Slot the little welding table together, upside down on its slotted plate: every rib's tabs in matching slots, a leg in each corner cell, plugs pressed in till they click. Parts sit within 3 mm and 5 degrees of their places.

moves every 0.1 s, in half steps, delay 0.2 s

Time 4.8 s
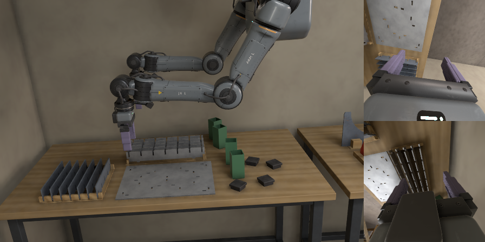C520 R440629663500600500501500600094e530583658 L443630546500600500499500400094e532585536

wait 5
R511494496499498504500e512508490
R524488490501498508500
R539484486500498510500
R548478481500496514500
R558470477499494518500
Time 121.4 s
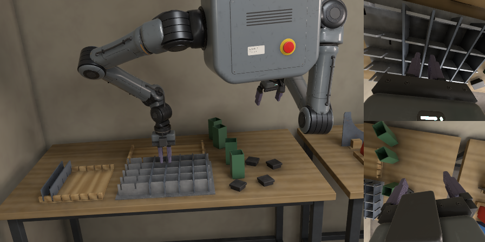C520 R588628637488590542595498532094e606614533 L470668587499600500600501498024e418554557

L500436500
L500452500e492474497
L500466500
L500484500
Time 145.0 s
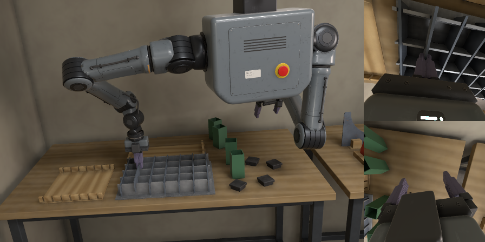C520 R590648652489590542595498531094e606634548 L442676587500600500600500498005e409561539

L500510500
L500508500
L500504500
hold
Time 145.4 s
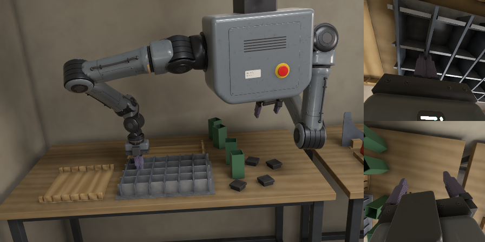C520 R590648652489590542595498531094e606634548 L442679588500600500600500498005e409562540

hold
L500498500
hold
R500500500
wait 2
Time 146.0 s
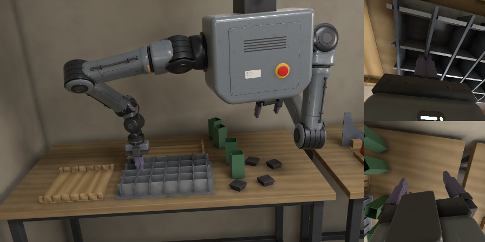C520 R590648652489590542595498531094e606634548 L442679588500600500600500498005e409562540

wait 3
L500500500500500500540
L500500500500500500540
L500500500500500500540
L500500500500500500540
L500500500500500500540
L500500500500500500540
hold
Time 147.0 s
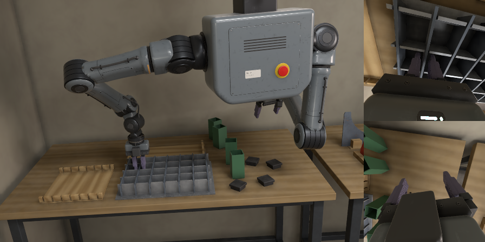C520 R590649652489590542595498531094e607634547 L442679588500600500600500498030e409562540

hold
hold
hold
L500498500
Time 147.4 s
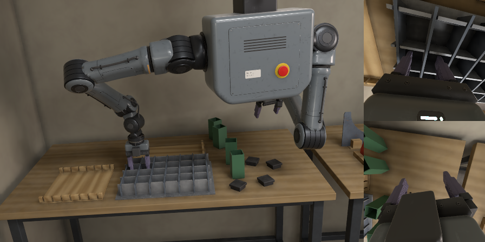C520 R590649652489590542595498531094e607634547 L442679588500600500600500498067e409562540

L500488500
L498476500
L498462500
L500456498
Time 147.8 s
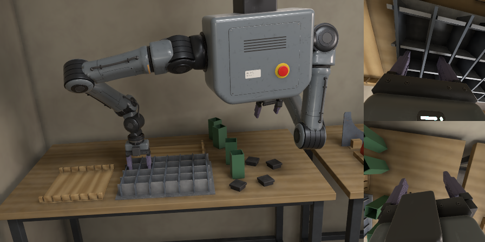C520 R590648652489590542595498531094e606634547 L442678588500600500600500498070e409562540

L500460500
L500470500
L500484500
hold
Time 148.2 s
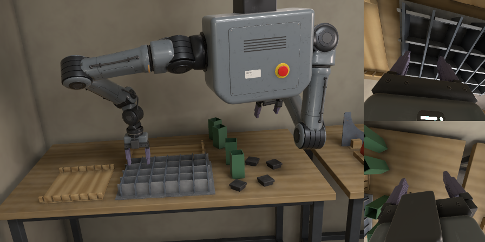C520 R590648652489590542595498531094e606634547 L442671587499600500600501499070e409558536

hold
R500498500 L500498500
R500492500e500492500 L500492500e500490498
R500478500e500478500 L500478500e500478500
R500464500e500464500 L500464502e500464500
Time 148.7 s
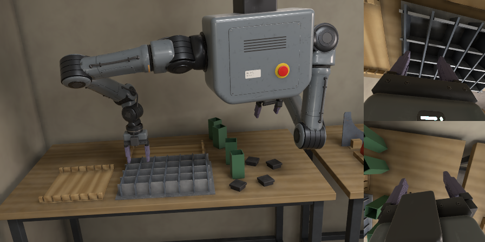C520 R590648652489590542595498531094e606634548 L442667587500600500600500498070e409557535

R500454500e498458502 L500454502e500456498
R500448500e493458503 L500448500e501454496
R500454500e495460503 L500454500e501456496
R500460500e500460500 L500462498e500460498
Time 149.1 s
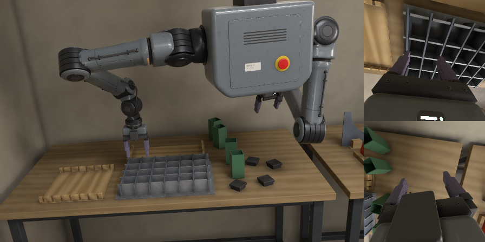C520 R590641652489590542595498531094e606627548 L442660588500600500600500498070e409550535

R500458500e502460500 L500460498e500460498
R500460500e502460500 L500460500e500458500
R500460502e500460500 L500460502e500458500
R500462500e500460500 L500460502e500460500
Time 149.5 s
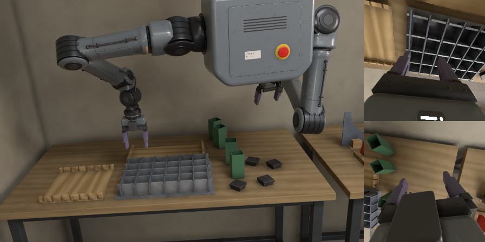C520 R590631652489590542595498531094e605618548 L442650587500600500600500498070e409541535

R500460500e500460500 L500462498e500460498
R500464500e502460498 L500464500e500460500
R500472500e509460495 L500472500e499464504
R500486500e509474495 L500486502e499478504
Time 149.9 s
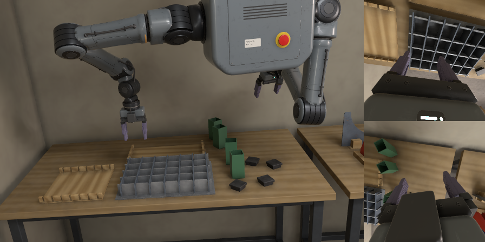C520 R590622652489590542595498531094e605610548 L442641587500600500600500498070e409532535

hold
hold
L500498500
hold
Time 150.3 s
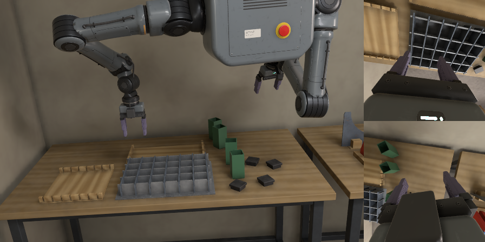C520 R590618652489590542595498531094e607604547 L442638587500600500600500498070e409527536

hold
B499496500
B497486500
B495472499
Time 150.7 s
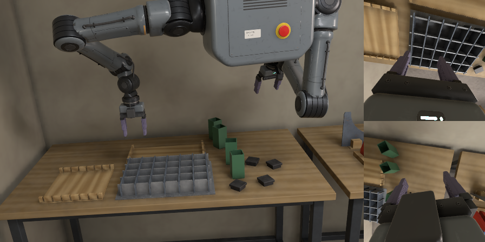C520 R590618652489590542595498531094e607604547 L442637587500600500600500498070e409527536

B493460499
B491451499
B490444499
B490440499
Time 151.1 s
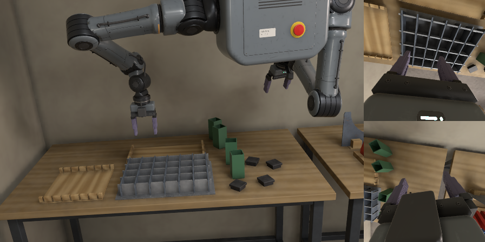C520 R604618652489590542595498531094e618604547 L456637588500600500600500498070e420527536

B490440499
B490443499
B490447499
B491455500
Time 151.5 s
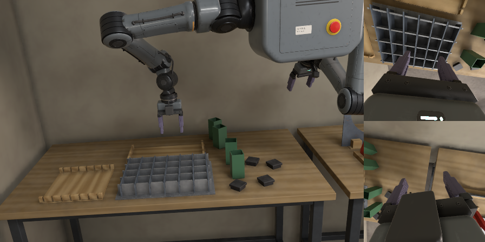C520 R632618652489590542595498530094e644604547 L483638588500600500600500498070e446527536

B494465500
B496477500
B498490500
hold
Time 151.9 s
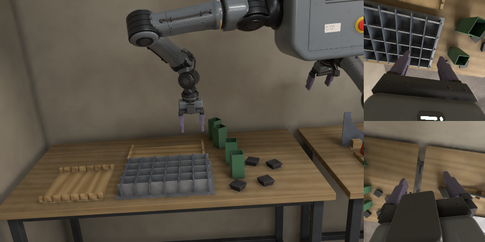C520 R651618651489590542595498530094e665604546 L502638587500600500600500498070e467527536

hold
hold
hold
hold
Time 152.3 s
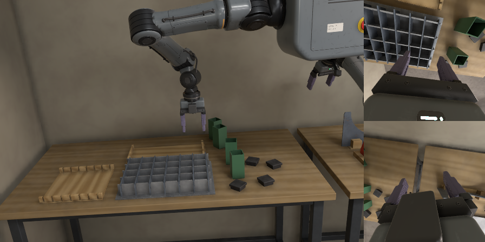C520 R651618651489590542595498530094e667604546 L502637587499600500600501498070e470527536

hold
L513504496500500500504
L528508492500498500500
L542514488
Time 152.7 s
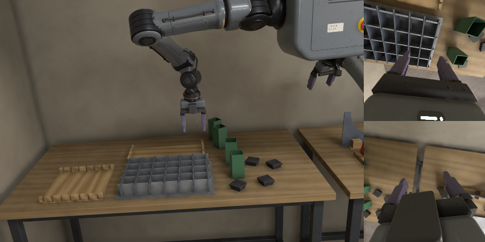C520 R651618651489590542595498530094e667604546 L503638587499600500600500498070e470527536

L555516486500498500500
L570520483500496500500
L580524480500496500500
L589528478500496500500
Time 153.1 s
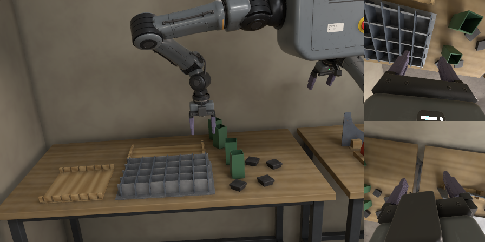C520 R652618651489590542595498530094e667604546 L513641585499600500600501500074e470530539

L593528478500494500500
L586526479500494498500
L574526481
L557526485500498500500
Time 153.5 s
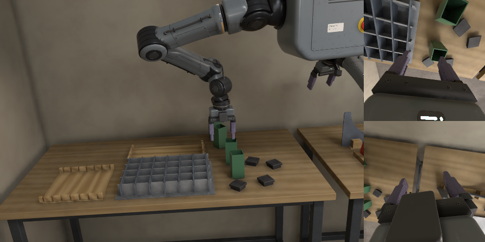C520 R652618651489590542595498530094e667604546 L533647580500600500600500504074e472542549

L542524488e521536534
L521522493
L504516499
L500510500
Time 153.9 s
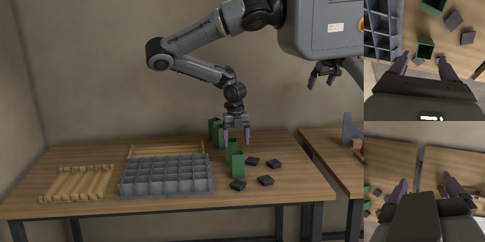C520 R652618651489590542595498530094e667604546 L544652577500600500600500505074e477552558

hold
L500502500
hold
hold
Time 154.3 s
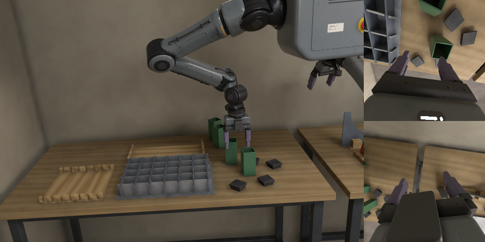C520 R652618651489590542595498530094e667604546 L545654577500600500600500505074e478553558

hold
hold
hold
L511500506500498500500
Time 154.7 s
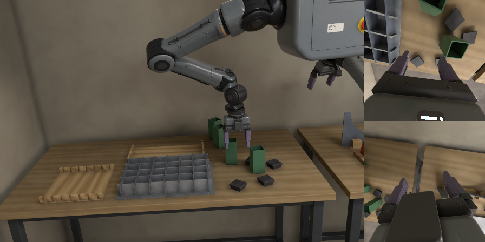C520 R652618651489590542595498530094e667604546 L544654577500600500600500505074e478553558

L527500510
L540500514500498500500
L548500516500496500500
L548500516500496500500
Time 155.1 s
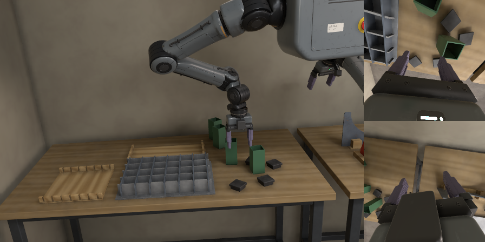C520 R652618651489590542595498530094e667604546 L548654579500600500600500506074e479556561

L545500513
L531500511500498502500
L517500507
L508500503500498500500
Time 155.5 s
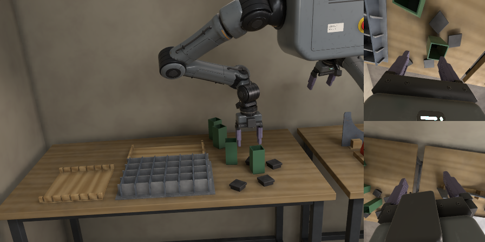C520 R652618651489590542595498530094e667604546 L558654582500600500600500508074e487563570

L504500501
hold
hold
hold
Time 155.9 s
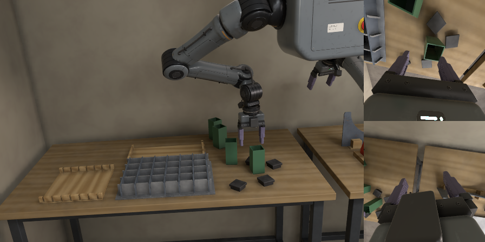C520 R652618651489590542595498530094e667604546 L560654583499600500600501510074e489565573

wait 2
L508500503
L517500507
L525500508e522508528
L525502508e523502534
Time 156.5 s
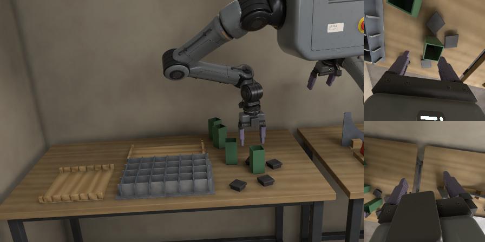C520 R651618651489590542595498530094e667604546 L561654583500600500600500509074e490565574

L517502505e518498529
L510500504e511496520
L506500501e504498511
Le503500505
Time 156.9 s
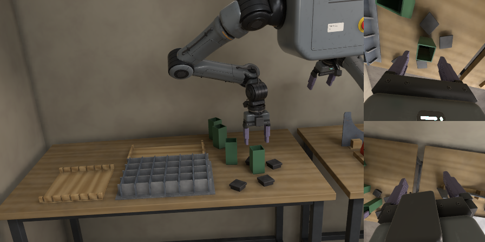C520 R652618651489590542595498530094e668604546 L566655584499600500600501510074e494566580

hold
L500500500
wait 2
L500512500
L500528500
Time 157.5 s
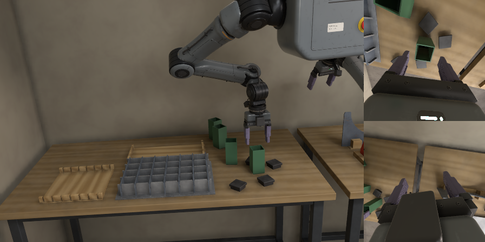C520 R652618651489590542595498530094e667604546 L566655585500600500600500510074e495566582

L498542498
L498550500
L500550500
L502544500
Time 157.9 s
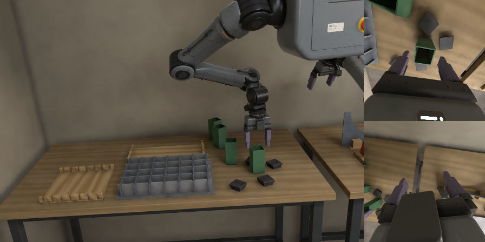C520 R652618651489590542595498530094e667604546 L566660585499600500600501509074e496568580

L500532500
L500520500
L500510500
L500506500
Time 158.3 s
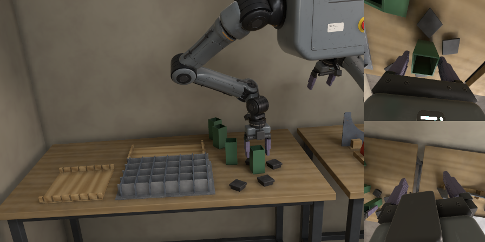C520 R652618651489590542595498530094e667604546 L566670585499600500600501510074e497571578

hold
hold
hold
L500500500500500500460
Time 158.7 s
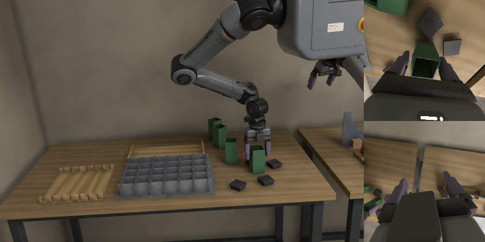C520 R652618651489590542595498530094e667604546 L566672585500600500600500510074e497571577

L500500500500500500460
L500500500500500500460
L500500500500500500460
L500500500500500500460
L502500500500500500490
L502500500500500500490
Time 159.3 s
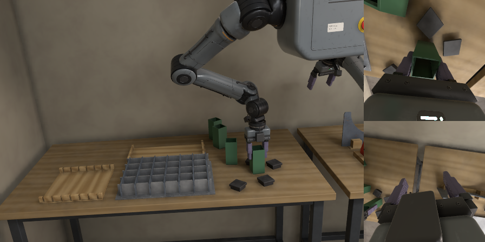C520 R652618651489590542595498530094e667604546 L566672585500600500600500510055e497571577

L500500500500500500490
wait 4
L500484500
L496470499
L478462499
L457458493
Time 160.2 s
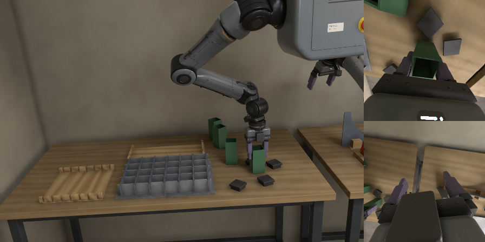C520 R652618651489590542595498530094e667604546 L566671584500600500600500509055e496571577

L433462487500502500500
L415468485
L404470483500502500500
L400468482502504500500
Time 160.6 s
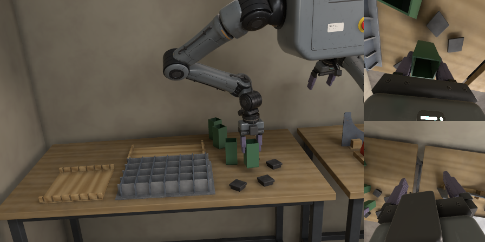C520 R652618651489590542595498530094e667604546 L557662583500600500600500509055e488564572

L400468482
L398470482500502500500
L397476484
L396482481500502502500
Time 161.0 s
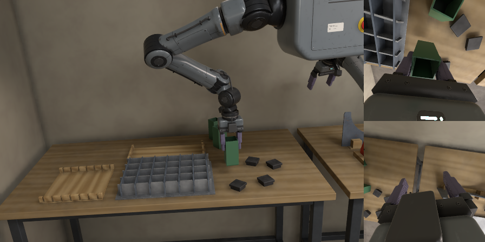C520 R652618651489590542595498530094e667604546 L536656579500600501600500507055e475547554

L394488479500504502500
L394492481
L393492483500502500500
L394492481500502502500
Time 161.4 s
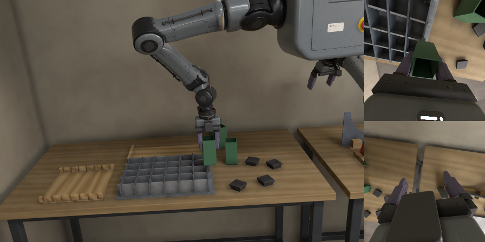C520 R652618651489590542595498530094e667604546 L513652574500600500600500505055e470532537

L394492479500502502500
L394494481
Re502502500 L394492481500502502500e504482472
L394492481502504502500
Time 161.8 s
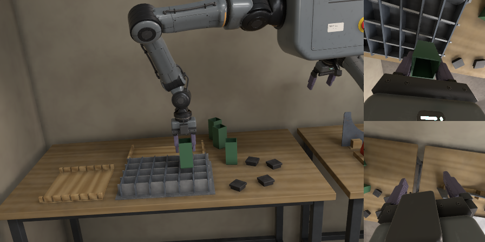C520 R652618651489590542595498530094e667604546 L489651570500600500600500503055e470523528

L396492481
L394492479500502502500
L393492483500502502500
L395492483500502500500
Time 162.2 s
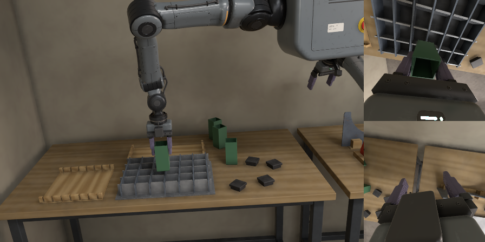C520 R652618651489590542595498530094e667604546 L466651565499600501600501501055e471519523

L405494483500502500500
L417498485500502502500
L439508490500502502500
L459518493
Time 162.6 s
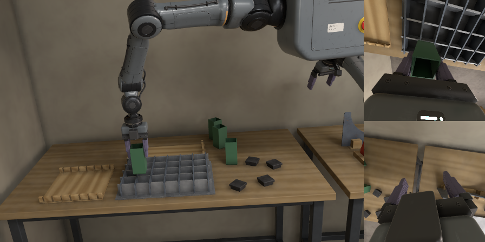C520 R652618651489590542595498530094e667604546 L444650561500600501600500499055e471520524

L480522497
L494516497
L498506500
L498500500
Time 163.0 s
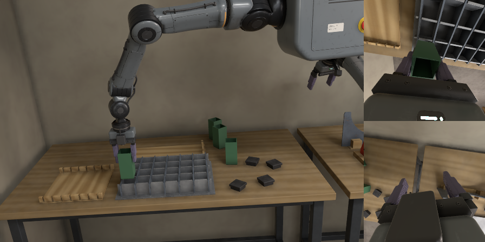C520 R652618651489590542595498530094e668604546 L434654559499600500600501498055e470524529

hold
L500498500
hold
hold
hold
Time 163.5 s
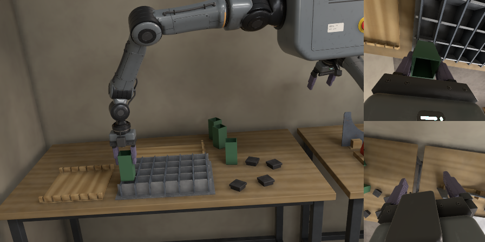C520 R652618651489590542595498530094e668604546 L434655559499600500600501498055e470525529

hold
L498496500
L496496499
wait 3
L500500500498500498500
L498504500
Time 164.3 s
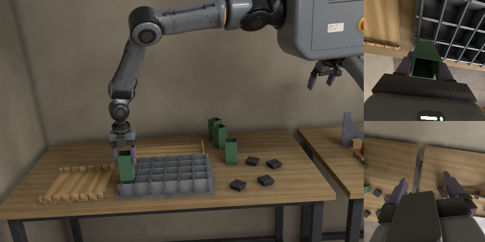C520 R652618651489590542595498530094e668604546 L434655559499600500600501498055e470525530

L498508500
L498510498
L500514500
L498518502
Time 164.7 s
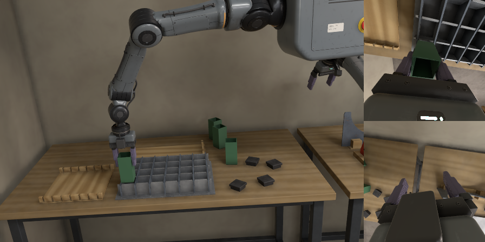C520 R652618651489590542595498530094e668604546 L434657559500600500600500498055e470527531

L498524500
L498528500
L498528500
L500526500
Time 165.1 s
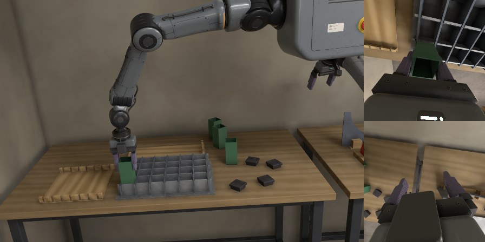C520 R652618651489590542595498530094e668604546 L434663559500600500600500498055e470530534

L500524500
L498520500
L498510500
L498500500
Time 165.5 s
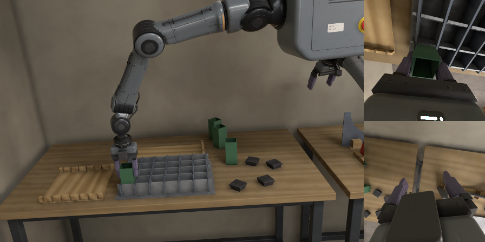C520 R652618651489590542595498530094e668604546 L434669559500600500600500498055e471536537

hold
hold
L500496500
hold
hold
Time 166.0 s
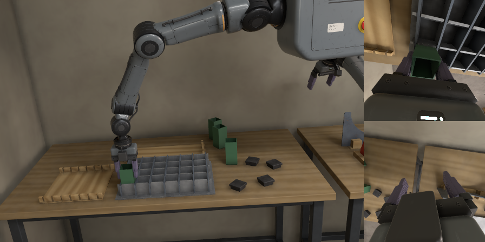C520 R652618651489590542595498530094e668604546 L434670559500600500600500498055e471537538

hold
L498500500500500500519
hold
hold
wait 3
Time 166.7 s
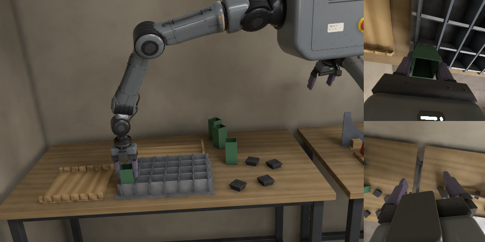C520 R652618651489590542595498530094e668604546 L434670559500600500600500498055e471537538

hold
hold
L500496500
L500484500
L498468500
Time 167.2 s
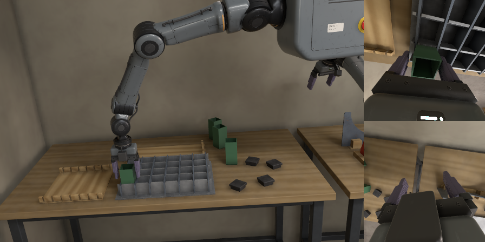C520 R652618651489590542595498530094e668604546 L434670559500600500600500498074e471537538

L500450502
L511440508
L540444518500502500500
L568460531
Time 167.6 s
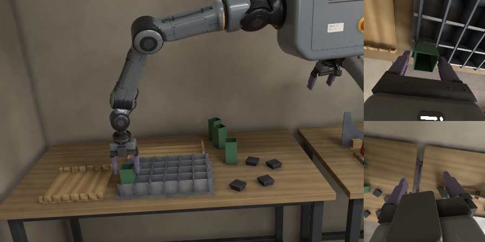C520 R652618651489590542595498530094e667604546 L434663559500600500600500498074e470531534

L587480538500502500500
L597492542500502500500
L598496544500504498500
L598496544
